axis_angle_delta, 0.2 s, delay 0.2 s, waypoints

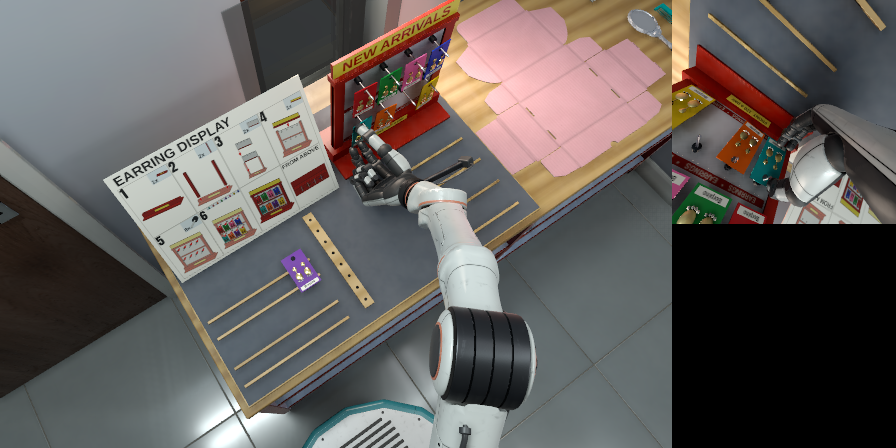R 755 -388 115, 100 4 2, 2 3 -100, 64, tips 20 24 177, 34 107 178, 9 112 178, -14 60 80, -31 60 72. Base. Camera 309 -17 1096, 30 -20 -93, -56 -83 0

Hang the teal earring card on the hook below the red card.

position: 0.0 0.0 0.0; rotation: 0.19 0.98 -0.04 0.1; gripper: 6.8; thumb: 0.1 -0.3 0.0; index: 0.0 0.5 0.0; middle: 0.0 0.1 0.0; ring: 0.0 -0.3 1.3; little: 0.1 -0.4 1.2
base: 0.0 0.0 0.0
